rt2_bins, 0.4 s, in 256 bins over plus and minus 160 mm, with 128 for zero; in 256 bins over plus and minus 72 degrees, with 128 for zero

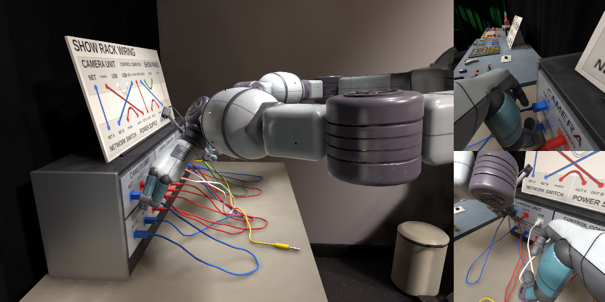R 779 -117 1004, -16 45 -88, 93 36 1, 21, tips 24 29 134, 25 87 135, 9 54 93. L 934 112 967, 48 0 -88, -1 -100 0, 15, tips 24 -33 134, 26 -83 135, 8 -54 93. Base. Camera 691 763 1275, 9 -96 -26, -100 -9 -1

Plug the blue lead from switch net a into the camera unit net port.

0 128 128 128 128 128 128 210 128 128 128 128 128 128 128 128 128 133 128 132 128 128 129 226 128 128 128 128 128 128 128 128 129 128 128 128
